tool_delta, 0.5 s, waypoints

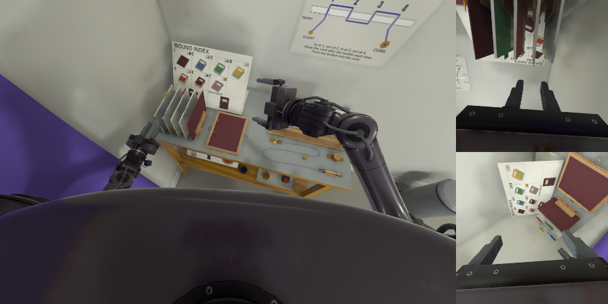R 100 434 382, -50 50 71, -5 80 -60, 110. L -323 633 418, 28 1 96, -96 0 28, 30. Base. Camera 823, 0 91 42, 100 0 0

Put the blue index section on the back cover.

R536587554 L608500510500500500500 B500500500
